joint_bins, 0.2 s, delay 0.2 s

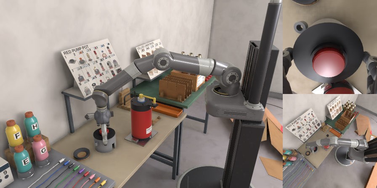R joints -17 69 -4 57 -15 63 64, 757 173 94, 1 -4 -100, 40 -92 4, 137, tips 0 -83 176, 30 108 170, 0 77 179, -30 98 175. Torso joints 782. Base. Camera 287 1308 930, 18 -89 -42, -98 -20 -1

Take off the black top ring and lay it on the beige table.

128 128 128 128 128 128 128 233 128 128 128 128 129 127 128 128 128 128 134 124 128 128 128 128
